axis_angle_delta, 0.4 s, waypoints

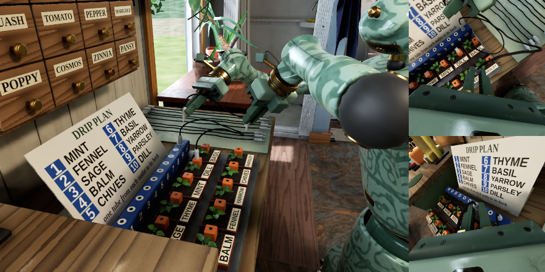R 710 -42 164, 63 58 -52, 57 -80 -19, 11. L 537 29 172, 46 -34 -82, -81 -53 -24, 11. Base. Camera 597 732 463, 8 -89 -44, -100 -8 -1

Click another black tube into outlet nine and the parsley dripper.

right position: 0.1 -0.3 -0.8; rotation: -0.95 0.32 0.01 2.7; gripper: 0.0
left position: 0.0 -1.0 -0.8; rotation: -0.95 0.32 0.00 2.7; gripper: 0.0
base: 0.0 0.0 0.0
